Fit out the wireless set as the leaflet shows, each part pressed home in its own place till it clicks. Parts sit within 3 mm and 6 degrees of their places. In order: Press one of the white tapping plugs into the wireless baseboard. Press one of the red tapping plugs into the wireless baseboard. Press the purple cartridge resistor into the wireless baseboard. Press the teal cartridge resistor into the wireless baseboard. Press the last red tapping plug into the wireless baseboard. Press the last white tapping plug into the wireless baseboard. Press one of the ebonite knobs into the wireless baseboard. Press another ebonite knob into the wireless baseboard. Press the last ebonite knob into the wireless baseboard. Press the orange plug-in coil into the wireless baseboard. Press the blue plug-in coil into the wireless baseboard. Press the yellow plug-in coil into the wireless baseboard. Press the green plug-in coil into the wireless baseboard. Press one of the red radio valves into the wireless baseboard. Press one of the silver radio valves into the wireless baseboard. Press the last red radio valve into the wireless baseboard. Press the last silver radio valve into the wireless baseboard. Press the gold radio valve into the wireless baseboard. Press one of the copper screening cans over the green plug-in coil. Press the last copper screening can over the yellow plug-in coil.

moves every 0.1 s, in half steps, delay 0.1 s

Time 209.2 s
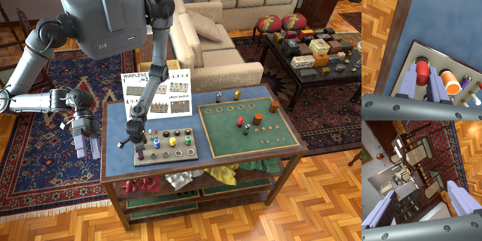C549 R422684369523547415514585551094e324681434 L446783441500600500462500593023e471712526

hold
hold
hold
hold
hold
L503468500500498500513
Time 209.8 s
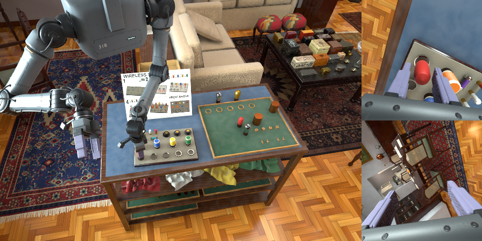C549 R423684369523547415514585551094e324681434 L446783441500600500462500593042e471712526

L514442503
L550450513500492500500
L587472526500484500500
L603488535501480499500
L603494538501480499500
